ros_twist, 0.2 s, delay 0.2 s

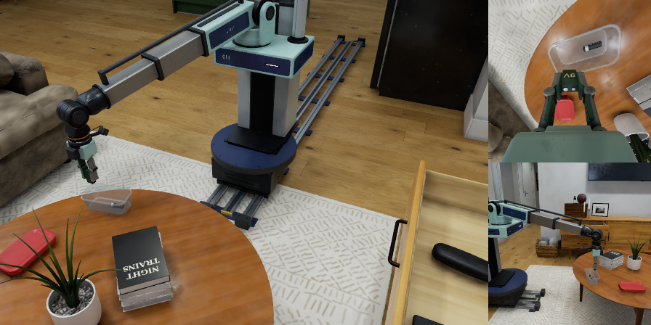R 829 -228 538, 1 0 -100, 4 100 0, 25. Camera 1545 657 1333, -74 -34 -59, -42 91 1

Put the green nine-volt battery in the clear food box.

twist: {linear: {x: 0.001, y: 0.000, z: -0.003}, angular: {x: 0.00, y: 0.00, z: 0.00}}
gripper: {position: 0.000}
